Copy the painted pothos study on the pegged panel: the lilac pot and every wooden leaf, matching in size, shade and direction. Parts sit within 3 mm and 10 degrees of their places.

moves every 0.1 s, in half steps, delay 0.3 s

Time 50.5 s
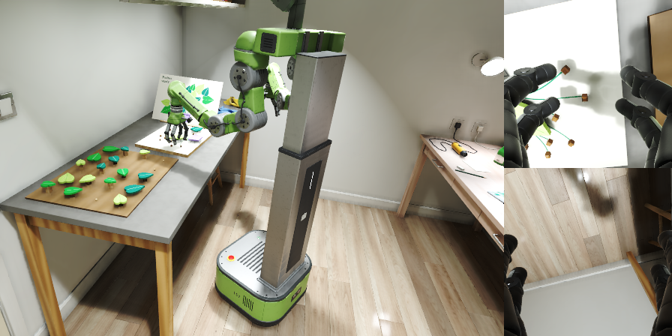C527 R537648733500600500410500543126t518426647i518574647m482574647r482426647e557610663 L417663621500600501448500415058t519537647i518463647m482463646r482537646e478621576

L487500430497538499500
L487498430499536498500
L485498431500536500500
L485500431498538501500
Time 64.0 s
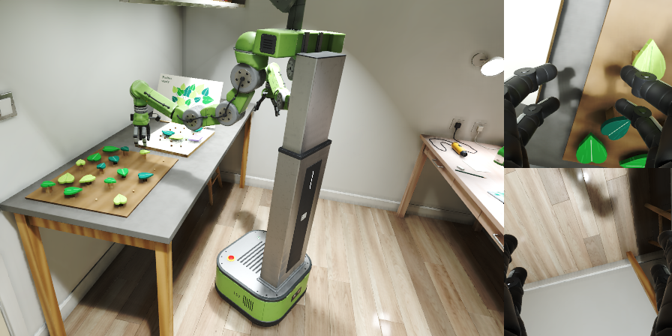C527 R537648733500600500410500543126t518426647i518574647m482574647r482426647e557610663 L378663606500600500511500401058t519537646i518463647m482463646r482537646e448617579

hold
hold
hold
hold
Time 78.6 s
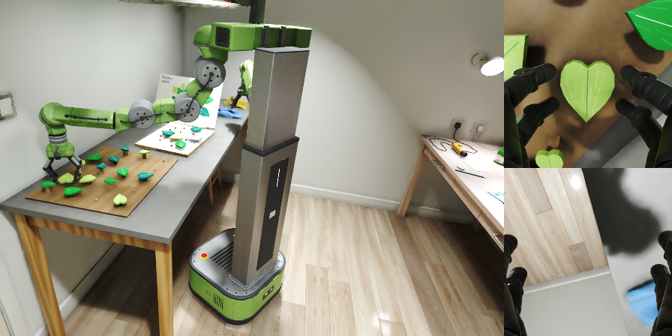C527 R500648733500600500410500544126t518426647i518574647m482574647r482426647e519610663 L327673526501600500406500465055t518536646i518464647m482465646r482536646e402607545

Lt500496500r500496500
Lt500498500i500504499m500504499
Li500505499m500505499r500496500
hold
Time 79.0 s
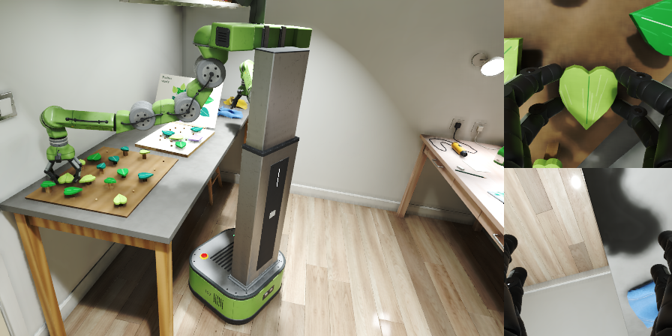C527 R500648733500600500410500544126t518426647i518574647m482574647r482426647e519610663 L327674526500600500406500465047t518532646i518469647m482469646r482532646e402607545

L503490501r500496499
L503480501i500504499
L504460505
L510444516
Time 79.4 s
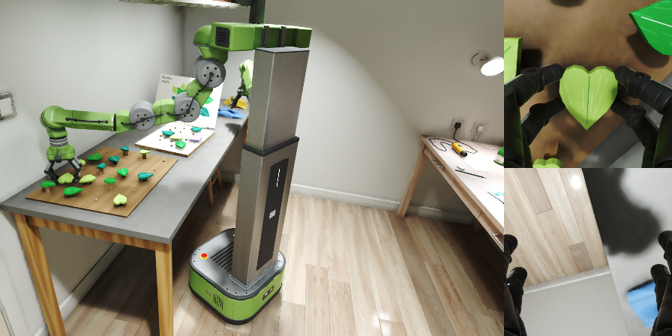C527 R500648733500600500410500544126t518426647i518574647m482574647r482426647e519610663 L327674526500600500406500465046t518532646i518470647m482470646r482531647e402607545

L521442542500498500500
L534454569500494500500
L541474589501492497500
L544490599501492497500
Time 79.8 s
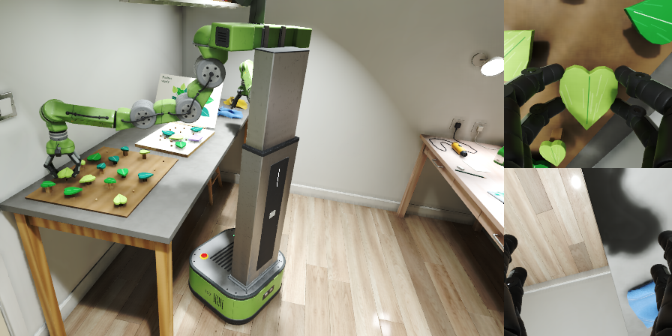C527 R500648733500600500410500544126t518426647i518574647m482574647r482426647e519610663 L328665528499600500407499465046t518532646i518470646m482470646r482531646e405606547

L546498603501494497500
L548500602501492497500
L548500602501492497500
L547500600499492498500
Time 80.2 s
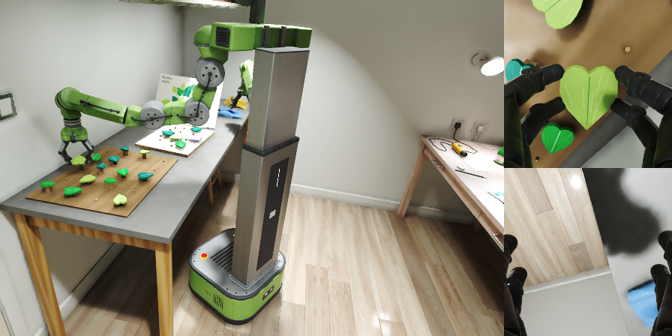C527 R500648733500600500410500544126t518426647i518574647m482574647r482426647e519610663 L336660547499600500409499460046t518532646i518470646m482470646r482531646e414611556

L546498603500492500500
L546498603502492499500
L546500603501492497500
L545500601501494497500
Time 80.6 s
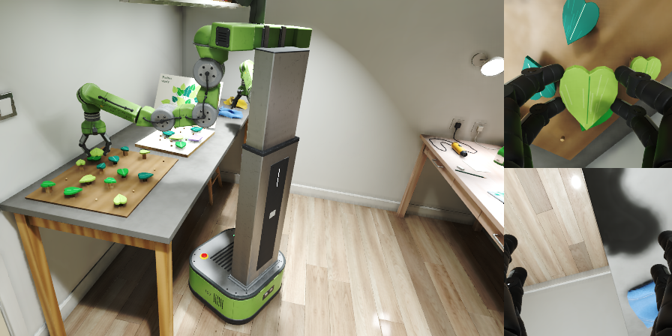C527 R500648733500600500410500544126t518426647i518574647m482574647r482426647e519610663 L346660569499600499411499454046t518532646i518470646m482470646r482531646e422615564

L544500599502494499500
L547500600502492499500
L547500600502492499500
L546500598502492499500
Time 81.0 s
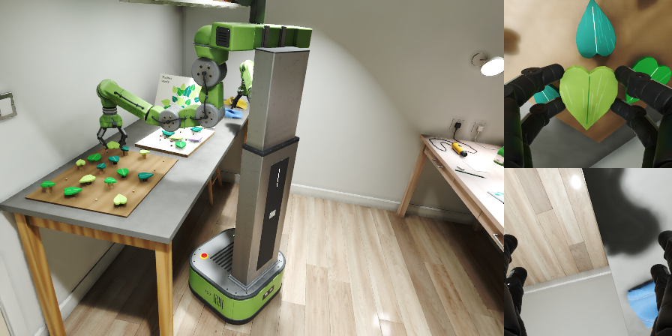C527 R500648733500600500410500544126t518426647i518574647m482574647r482426647e519610663 L355660591500600499414499450046t518532646i518470646m482470646r482531646e428617571

L544498599502492499500
L544498599502492499500
L544498599502492499500
L544498599502494499500
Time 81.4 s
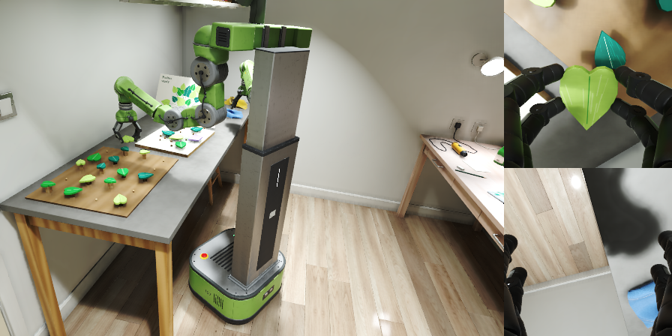C527 R500648733500600500410500544126t518426647i518574647m482574647r482426647e519610663 L365661612499600499417499444046t518532646i518470646m482470646r482531646e431618579

L544498599502494499500
L544498599502492499500
L544498599502492499500
L544498597502492499500
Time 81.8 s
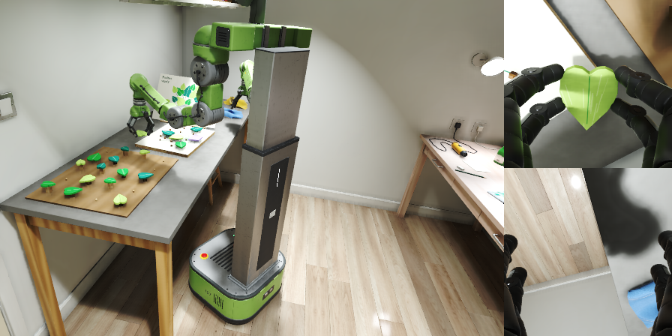C527 R500648733500600500410500544126t518426647i518574647m482574647r482426647e519610663 L374660634500600499420499440046t518532646i518470646m482470646r482531646e431618588

L544498597502492499500
L544498597503494501500
L544498597503494501500
L544500597503492501500
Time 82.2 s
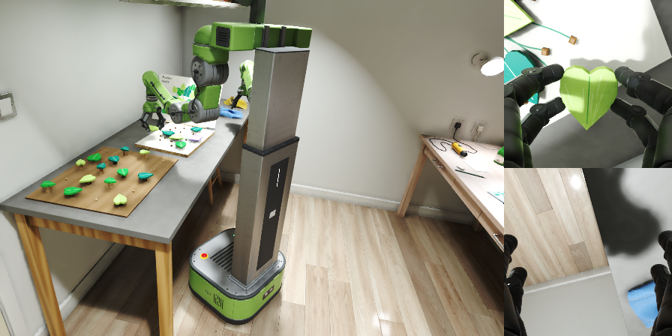C527 R500648734500600500410500544126t518426647i518574647m482574647r482426647e519610663 L383661656500600499424499435046t518532646i518470646m482470646r482531646e431616600

L539508590503492501500
L534520575504494499500
L522526545
L508524518
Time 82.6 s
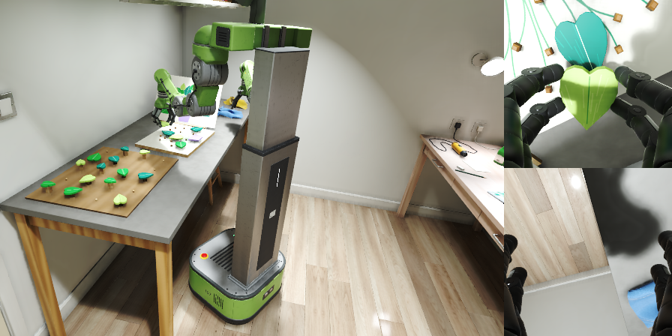C527 R500648734500600500410500544126t518426647i518574647m482574647r482426647e519610663 L392661677500600499427499431046t518532646i518470646m482470646r482531646e432611614

L501516502503500501500
L499504496
hold
hold
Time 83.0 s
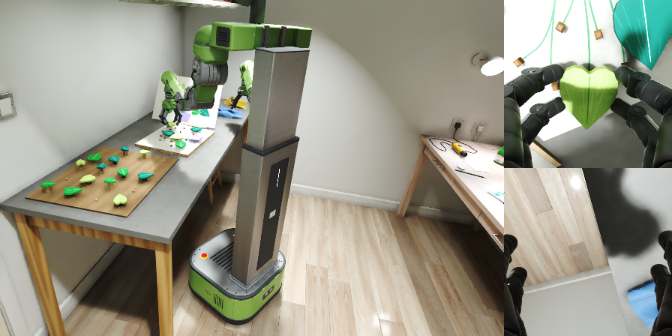C527 R500648734500600500410500544126t518426647i518574647m482574647r482426647e519610663 L396666686500600499429500430046t518532646i518470646m482470646r482531646e433610618

hold
hold
L498498494
hold
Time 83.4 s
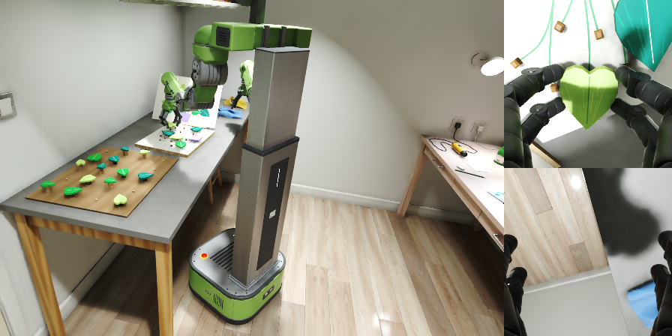C527 R500648734500600500410500544126t518426647i518574647m482574647r482426647e519610663 L396667686500600500429500430046t518532646i518470646m482470646r482531646e433611618

L498498494
hold
hold
hold
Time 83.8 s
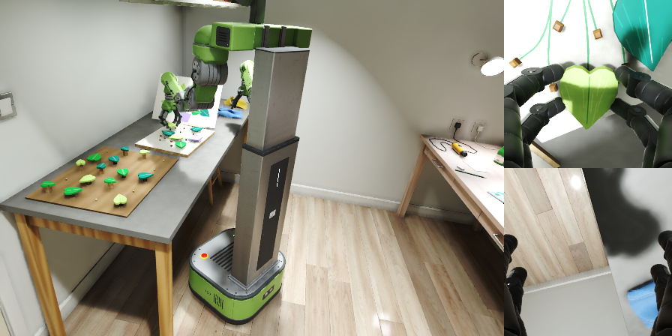C527 R500648734500600500410500544126t518426647i518574647m482574647r482426647e519610663 L396667686500600500429500430046t518532646i518470646m482470646r482531646e433611618

L502504499500496500500
L504508499
L504508499
L501508497
L501508497
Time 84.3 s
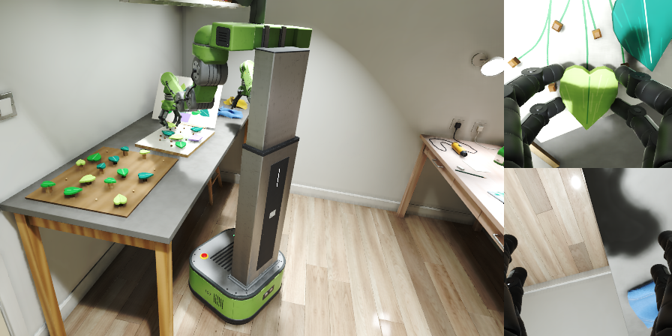C527 R500648734500600500410500544126t518426647i518574647m482574647r482426647e519610663 L396667686500600500430500429046t518532646i518470646m482470646r482531646e433611618

L501510496
L501510496
L499512496t500497499i500503500m500503500
L499506498
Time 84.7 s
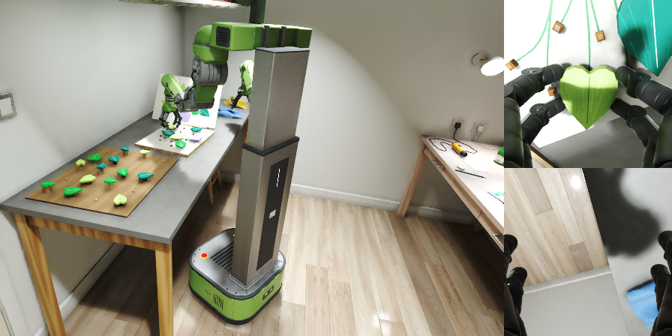C527 R500648734500600500410500544126t518426647i518574647m482574647r482426647e519610663 L396669686500600500430500429046t518532646i518470646m482470646r482531646e433611618

hold
hold
L501498497500498500500t500499500i500502500m500502500r500498500
L501496497t500501500i500501500m500501500r500500501
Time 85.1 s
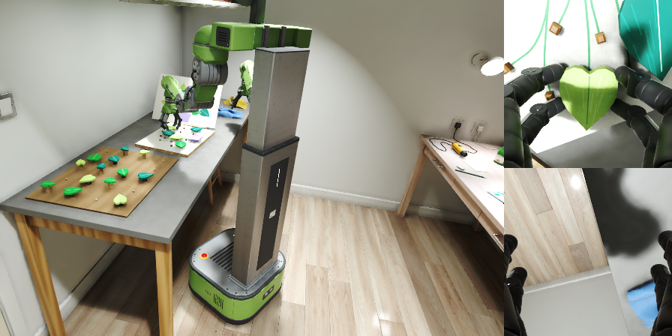C527 R500648734500600500410500544126t518426647i518574647m482574647r482426647e519610663 L396671686500600500430500429046t518532646i518470647m482470646r482531646e433612617

Li500499500m500499500r500501500
Lt500502500i500498500m500498500r500502500
Lt500502500i500497500m500497500
L501494497t500502500i500497500m500497500r500502500
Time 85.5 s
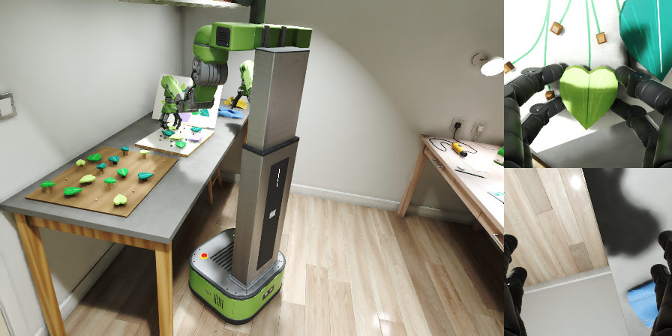C527 R500648734500600500410500544126t518426647i518574647m482574647r482426647e519610663 L396671686500600500431500428047t518532646i518469647m482469647r482532647e433612618

L501488497i500497500m500497500r500502500
L498480494t500502500i500497500m500496500r500503500
L492470484500502500500t500502500i500497500r500503500
L483464470500506500500
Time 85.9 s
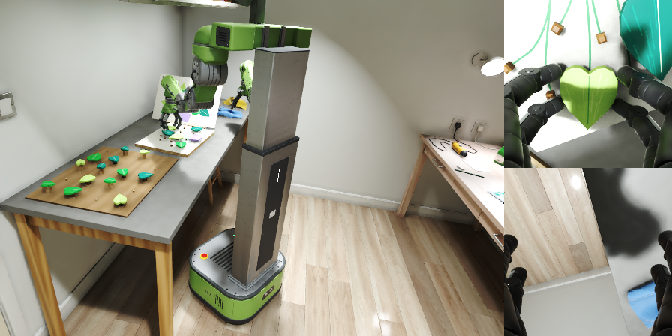C527 R500648734500600500410500544126t518426647i518574647m482574647r482426647e519610663 L396671686500600500431500428052t518535646i518466647m482467647r482534646e433612618

L467470441500512500500
L452482415500518500500
L442492399500520500500
L442498397500520500500
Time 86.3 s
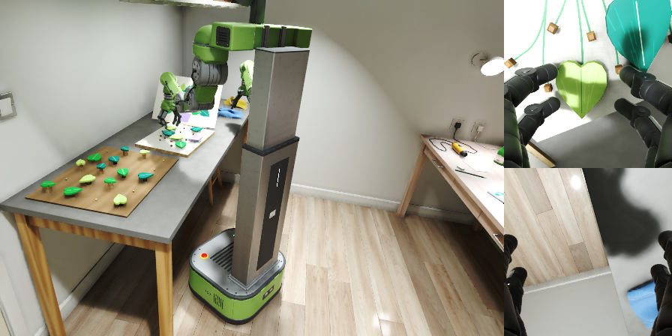C527 R500648734500600500410500544126t518426647i518574647m482574647r482426647e519610663 L394664682500600500428500430057t518536646i518464647m482463647r482537646e432613613

L442500399497520499500
L442500399497520499500
L440500400498520501500
L442500397498520501500
